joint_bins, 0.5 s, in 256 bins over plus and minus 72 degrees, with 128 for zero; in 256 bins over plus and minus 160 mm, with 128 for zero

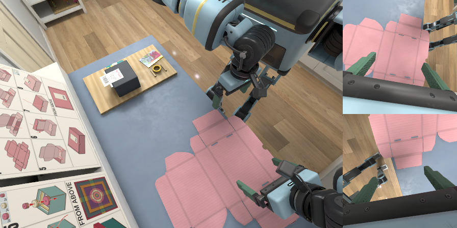R joints 142 -4 -96 91 109 -83 15, 401 108 175, 5 -1 -100, 98 -20 5, 110. L joints 103 53 -53 79 110 -104 -74, 541 315 176, -15 -55 -82, -97 26 0, 110. Torso joints 364. Camera 746 234 687, -28 -37 -88, -72 69 -6

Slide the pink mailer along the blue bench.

128 128 128 128 128 128 128 255 128 128 128 128 128 128 128 255 128
